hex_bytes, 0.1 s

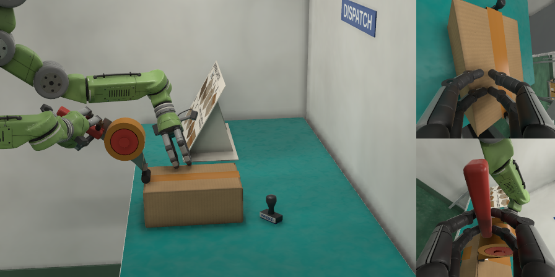R -331 504 1574, 23 29 93, 63 -77 8, 15, tips 18 -17 146, 18 15 144, -18 16 144, -18 -15 146. L -92 642 1666, 30 78 -55, -12 -54 -83, 7, tips 19 11 146, 18 -11 147, -18 -4 144, -18 12 147. Base. Camera 765, -1 32 95, 100 2 0

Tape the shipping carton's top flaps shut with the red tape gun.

8257767F87A77F87A3FF1800800800800800800800800800800800800800800800800800800F158008008008008008008007F0808800800800800800800
